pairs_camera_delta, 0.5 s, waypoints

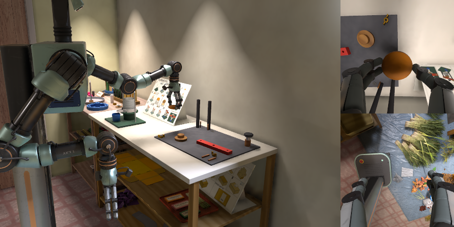R -216 330 1052, 1 98 21, 27 20 -94, 126, tips 0 -75 146, 12 74 147, -12 74 147. L 23 -49 1778, 0 96 27, -55 -23 81, 62, tips 0 40 145, 12 -39 147, -12 -39 147. Base. Camera 1426, 1 -96 -27

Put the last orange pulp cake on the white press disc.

R: thumb thumb_x=+0 thumb_y=+0 thumb_z=+0 index index_x=+0 index_y=+0 index_z=+0 middle middle_x=+0 middle_y=+0 middle_z=+0 | L: position x=-96 y=-89 z=+102 rotation rx=+0.2 ry=-32.5 rz=-9.1 grip=-15 thumb thumb_x=+0 thumb_y=-5 thumb_z=-1 index index_x=+0 index_y=+4 index_z=-1 middle middle_x=+0 middle_y=+4 middle_z=-1 | base forward=+0 left=+0 turn_left=+0.0
